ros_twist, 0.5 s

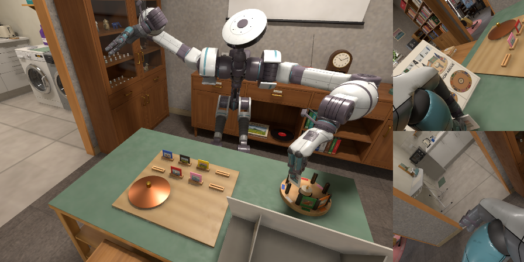R 490 -608 462, 86 -35 -37, -49 -78 -40, 119, tips 21 -14 152, 30 130 154, 6 130 155. L 884 227 141, 19 1 -98, -70 71 -13, 0, tips 21 -47 153, 25 -65 155, 9 -56 78. Base. Camera 1464 -16 648, -83 -16 -53, -19 98 0

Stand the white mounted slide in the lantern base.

right_twist: {linear: {x: 0.000, y: 0.000, z: 0.000}, angular: {x: 0.00, y: 0.00, z: 0.00}}
right_gripper: {position: 0.119}
right_thumb: {thumb_x: 0.000, thumb_y: 0.000, thumb_z: 0.000}
right_index: {index_x: 0.000, index_y: 0.000, index_z: 0.000}
right_middle: {middle_x: 0.000, middle_y: 0.000, middle_z: 0.000}
left_twist: {linear: {x: 0.001, y: 0.019, z: -0.014}, angular: {x: 0.00, y: 0.02, z: -0.04}}
left_gripper: {position: 0.000}
left_thumb: {thumb_x: 0.000, thumb_y: 0.000, thumb_z: 0.000}
left_index: {index_x: 0.000, index_y: 0.000, index_z: 0.000}
left_middle: {middle_x: 0.000, middle_y: 0.000, middle_z: 0.000}
cmd_vel: {linear: {x: 0.000, y: 0.000}, angular: {z: 0.000}}
